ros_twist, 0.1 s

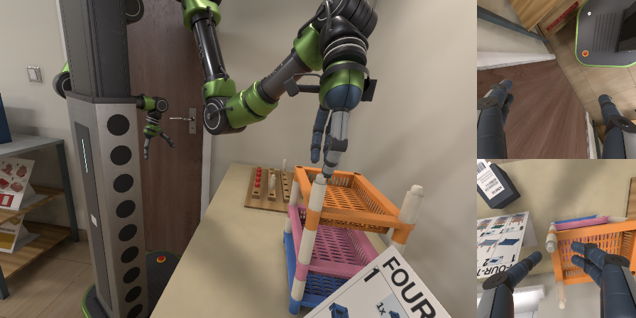R -24 -688 331, 3 1 -100, 88 48 3, 44, tips 0 -31 145, 12 30 146, -12 30 146. L 207 206 92, 29 -3 -96, -95 9 -29, 126, tips 0 75 145, 12 -74 147, -12 -74 147. Base. Camera -393 -795 437, 75 59 -31, 64 -76 8

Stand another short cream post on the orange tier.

right_twist: {linear: {x: 0.188, y: 0.123, z: -0.035}, angular: {x: -0.02, y: 0.00, z: 0.41}}
right_gripper: {position: 0.044}
right_thumb: {thumb_x: 0.000, thumb_y: 0.000, thumb_z: 0.000}
right_index: {index_x: 0.000, index_y: 0.000, index_z: 0.000}
right_middle: {middle_x: 0.000, middle_y: 0.000, middle_z: 0.000}
left_twist: {linear: {x: 0.000, y: 0.000, z: 0.000}, angular: {x: 0.00, y: 0.00, z: 0.00}}
left_gripper: {position: 0.126}
left_thumb: {thumb_x: 0.000, thumb_y: 0.000, thumb_z: 0.000}
left_index: {index_x: 0.000, index_y: 0.000, index_z: 0.000}
left_middle: {middle_x: 0.000, middle_y: 0.000, middle_z: 0.000}
cmd_vel: {linear: {x: 0.000, y: 0.000}, angular: {z: 0.00}}
